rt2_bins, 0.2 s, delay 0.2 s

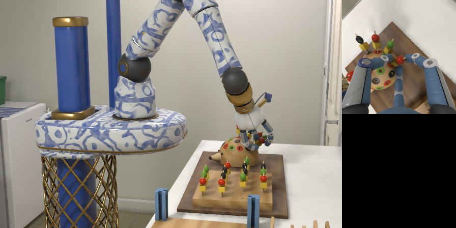R 484 -78 88, 27 49 -83, 35 -85 -39, 27, tips 0 -24 147, 20 12 146, -15 9 146. Base. Camera 558 -1656 503, -22 96 -20, 98 22 -1

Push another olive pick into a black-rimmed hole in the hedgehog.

0 131 124 135 128 128 128 198 128 128 128 128 128 128 128 128 128 128 128 128
